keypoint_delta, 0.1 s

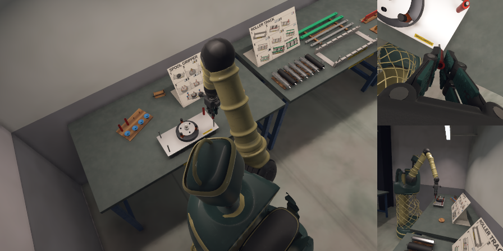R 14 1236 913, 0 100 1, 73 -1 68, 11. Base. Camera 2289, -9 83 55, 99 11 0

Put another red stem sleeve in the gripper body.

R501513497509501506494501492 B500500500
